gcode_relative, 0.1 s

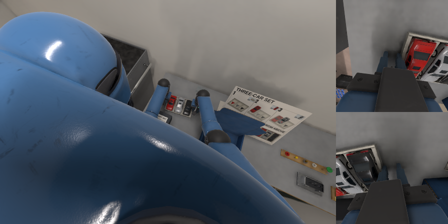R 494 106 16, 0 -1 -100, 36 -93 1, 26. L 404 342 16, -1 1 -100, 35 -93 -1, 24. Base. Camera 74 36 887, 29 24 -93, 63 -77 0

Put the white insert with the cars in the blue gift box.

T1 G91 G1 X0.1 Y0.0 Z12.0 A0.0 B0.0 C0.0 S27.5
T2 G91 G1 X0.0 Y0.0 Z12.0 A0.0 B0.0 C0.0 S25.3
